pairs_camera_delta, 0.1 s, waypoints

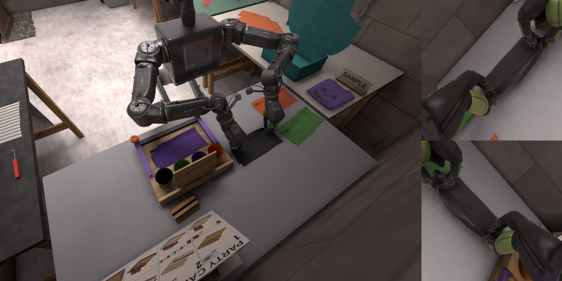R 110 20 829, -3 55 83, 73 58 -36, 0, tips 16 43 122, 23 57 125, 6 56 124, -10 43 56, -22 42 51. L 262 -65 889, -2 55 84, -32 -80 51, 0, tips 17 -44 121, 23 -59 124, 6 -59 123, -10 -43 56, -22 -42 51. Base. Camera 725, 1 -56 -83

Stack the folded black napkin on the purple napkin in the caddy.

R: position x=-4 y=-20 z=-17 rotation rx=+0.1 ry=-0.1 rz=+0.2 grip=+1 thumb thumb_x=+0 thumb_y=+8 thumb_z=-3 index index_x=-1 index_y=-6 index_z=-2 middle middle_x=-1 middle_y=-3 middle_z=-1 ring ring_x=+0 ring_y=+0 ring_z=+0 little little_x=+1 little_y=-1 little_z=+1 | L: position x=-4 y=-20 z=-18 rotation rx=+0.3 ry=-0.7 rz=-0.2 grip=+1 thumb thumb_x=+0 thumb_y=-3 thumb_z=-1 index index_x=+0 index_y=+1 index_z=+0 middle middle_x=+0 middle_y=+1 middle_z=-1 ring ring_x=-1 ring_y=+1 ring_z=+0 little little_x=+1 little_y=+1 little_z=+1 | base forward=+0 left=+0 turn_left=+0.0
